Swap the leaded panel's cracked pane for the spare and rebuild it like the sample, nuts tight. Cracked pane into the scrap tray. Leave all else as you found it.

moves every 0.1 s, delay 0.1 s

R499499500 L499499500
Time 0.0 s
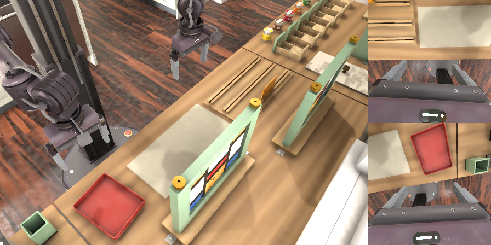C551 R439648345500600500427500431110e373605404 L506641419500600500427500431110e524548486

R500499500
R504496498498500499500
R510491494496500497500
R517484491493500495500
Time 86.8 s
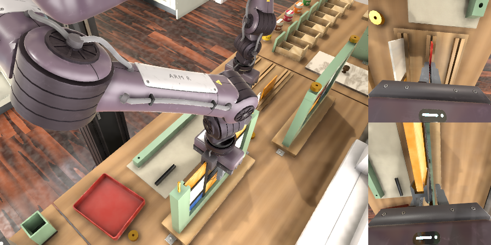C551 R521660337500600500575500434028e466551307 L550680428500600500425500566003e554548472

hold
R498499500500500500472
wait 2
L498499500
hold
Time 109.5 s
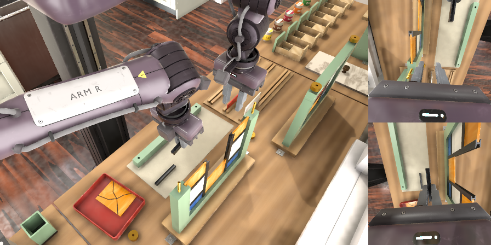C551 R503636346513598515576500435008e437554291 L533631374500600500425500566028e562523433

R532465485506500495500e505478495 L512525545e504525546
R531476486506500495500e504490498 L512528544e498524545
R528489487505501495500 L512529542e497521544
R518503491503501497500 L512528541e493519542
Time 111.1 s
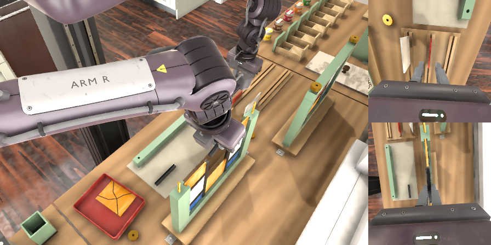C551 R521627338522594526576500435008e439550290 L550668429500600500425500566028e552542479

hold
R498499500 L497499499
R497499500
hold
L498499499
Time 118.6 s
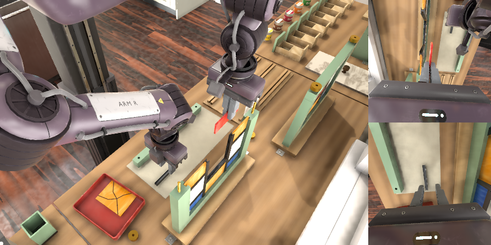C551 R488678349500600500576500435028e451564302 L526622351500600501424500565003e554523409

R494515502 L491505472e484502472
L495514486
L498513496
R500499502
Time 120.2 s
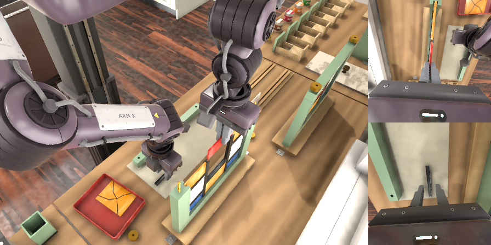C551 R486687350500600500576500435028e451568305 L523627340500600500425500566003e550526401

R500511502 L499505501
R500506501 L499505501
L499505501
hold
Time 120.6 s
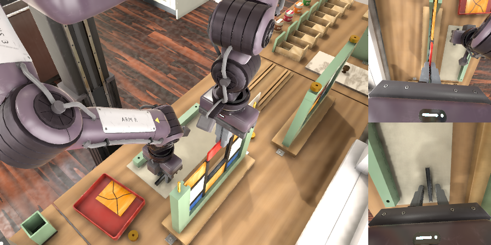C551 R486690350500600500576500435028e451570306 L523630340500600500425500566003e550527400

L500500501
R499500501
R499500501
L499499501
hold
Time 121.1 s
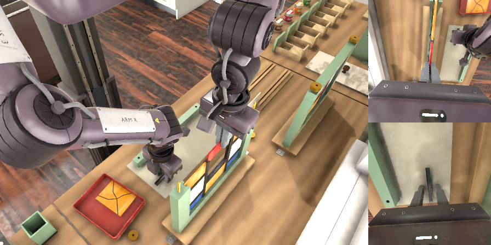C551 R486690350500600500576500435028e451570306 L523630340500600500425500566003e550527400

R500499500500500500472
hold
hold
hold
hold
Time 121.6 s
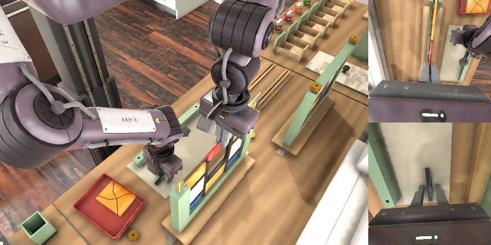C551 R486690350500600500576500435012e451570306 L523630340500600500425500566003e550527400

hold
hold
hold
L499504501
L499511501
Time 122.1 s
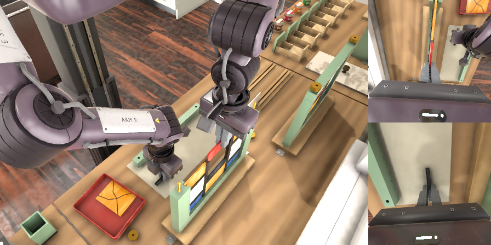C551 R486690350500600500576500435008e451570306 L523630340500600500425500566003e550527400

L499519501
L500525501
L500528501500500500500
L499529501e494516494
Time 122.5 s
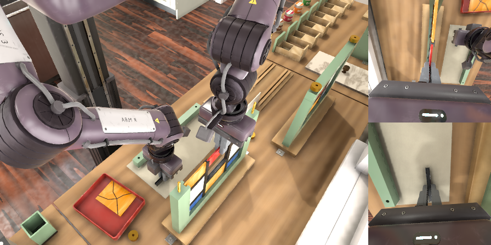C551 R486690350500600500576500435008e451570306 L523640340500600500424500566003e548534398

L499528502e493515492
L499525501
L499520501
L500514501
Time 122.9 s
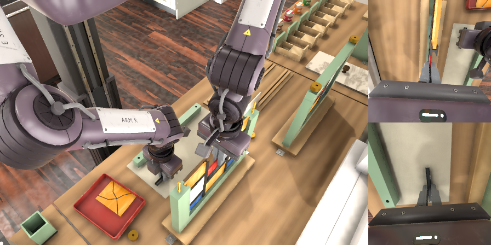C551 R486690350500600500576500435008e451570306 L523652340500600500424500566003e546541396

L500507501
L499502501
L499500502
hold
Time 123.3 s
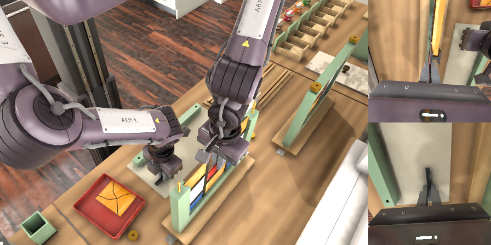C551 R486690350500600500576500435008e451570306 L523655340500600500425500566003e545542396

hold
hold
L500500501501500500525
hold
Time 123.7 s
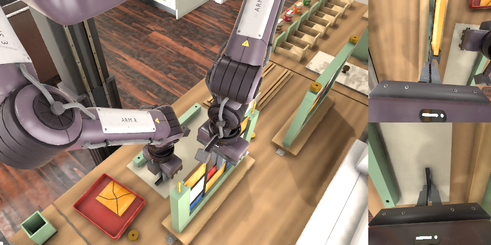C551 R486690350500600500576500435008e451570306 L523655340500600500424500566003e545542396

hold
hold
hold
hold
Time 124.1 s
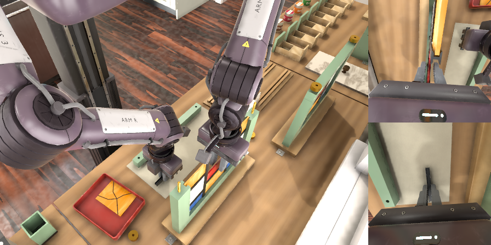C551 R486690350500600500576500435008e451570306 L523655340500600501424499566028e545542396

L499497501
L499490501
L500480501
L499467501
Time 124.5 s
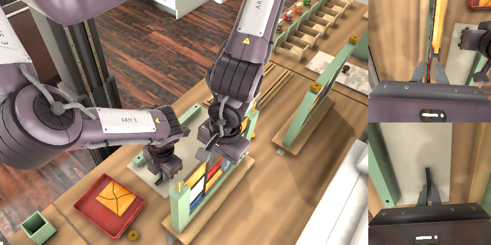C551 R486690350500600500576500435008e451570306 L523651340500600501424500566028e546540397

R499498501 L499456501
R499493501 L500451501e506471507
R500485501 L501451504e507471509
R503470500501500499500e501482488 L506458514e511474517
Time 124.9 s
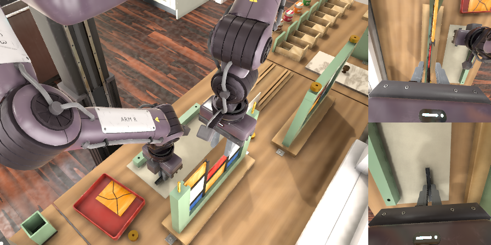C551 R486687350500600500576500435008e451568305 L523630340500600500425500566028e550528401

R507457498502500498500e499474483 L512467526e515479527
R512451496503500498500e496472482 L518478536e517485536
R515450496503500498500e495472483 L522488543e518490542
R517450495504500497500e494473485 L524494547e516493546
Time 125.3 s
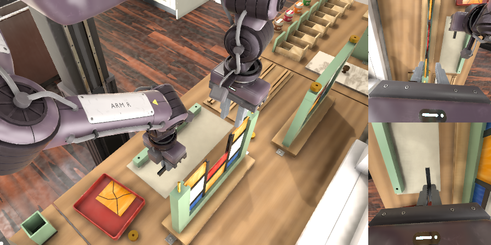C551 R491666348504600504576500435008e449556297 L531620355500600500424500566028e557520416

R517451494504499497500e493473486 L524497548e513496549
R518451493504500497500e493474488 L523502547e510500549
R519452493504500497500e493475490 L522510546e506504546
R520453493505500496500e493476491 L521522542e504509538
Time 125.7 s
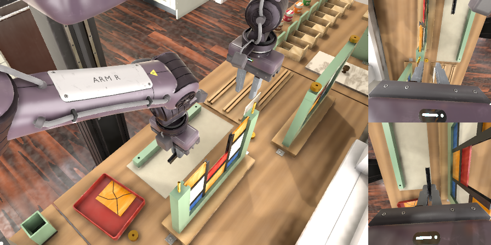C551 R500644345509599510576500435008e446544291 L542621376500600500424500566028e562520439

R522454492505500496500 L519531538e502514532
R526457490506500495500 L517536535e500523529
R530464488507500494500 L516538533e499526528
R531476488507500494500 L516539533e496526527
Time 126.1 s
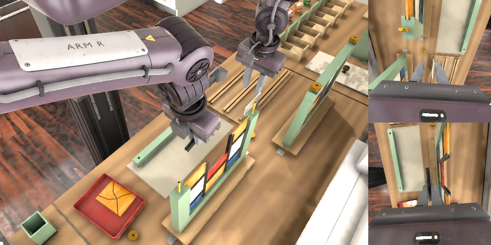C551 R512626341516597519576501435008e442536288 L550637392499600501425499566028e562529453

R530489489507500494500 L516539532e495523523
R518505493505500496500 L515540533e495518520
R508512497502500497500 L516538532
R501510499 L515538531e494518515
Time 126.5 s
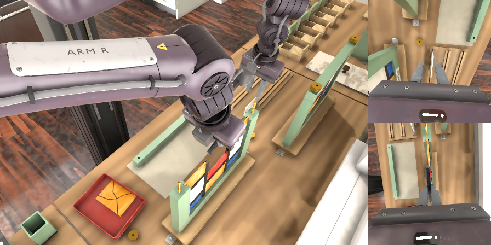C551 R521626338522594526576501435008e442537288 L558655406500600501425499566028e559537463

L514535530e494518512
R498499500 L510526523e497510505
L506517514e499506500
L502508506e500504498
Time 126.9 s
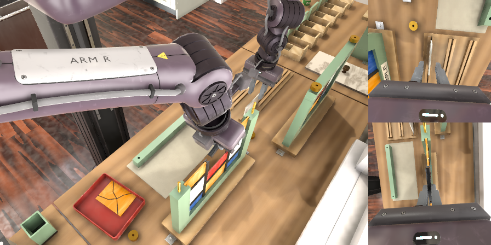C551 R521627338522594526576500435008e442538288 L563668417500600501425499566028e557543467

Le501500497
hold
hold
hold
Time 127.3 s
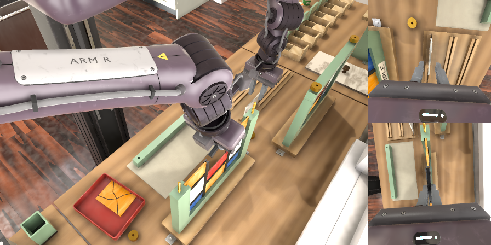C551 R521627338522594526576500435008e442538288 L563668417500600501424499566028e557542466

hold
R498499501
hold
hold
hold
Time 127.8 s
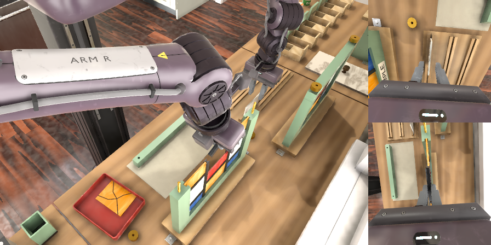C551 R521627338522594526576500435008e442538288 L563668417500600501424499566028e557542466

R497501500 L498502500
R497503500 L498507500
R498507499 L498513500499499500500
R499511499 L498517500
R498513500 L499514500e499513494
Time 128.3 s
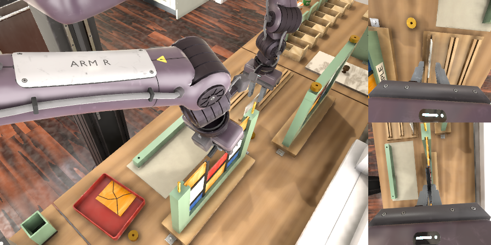C551 R521629338522594526576500435008e442539289 L563673417500600500424500565028e558546464

R498514500500501500500 L499509499e498511497
R498514500
R498514501499500500500 L498500500
R498512500495500504500
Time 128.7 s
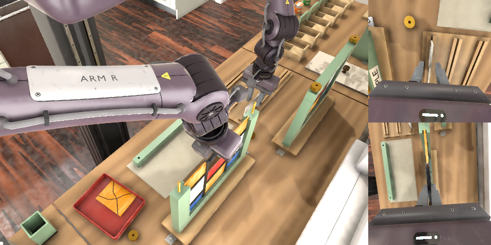C551 R521636338522594526576500435008e443543290 L563676417500600500424500565028e557548464

R499509499490500508500
R499509500488500510500
R499509500487500511500
R498507500488500510500
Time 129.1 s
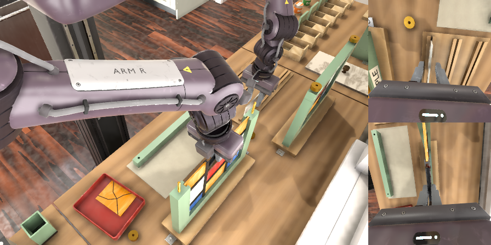C551 R521641338510599512576500435008e457542297 L563677417500600500424500565028e557548464

R498505500490500508500
R497503499495500505500
hold
hold
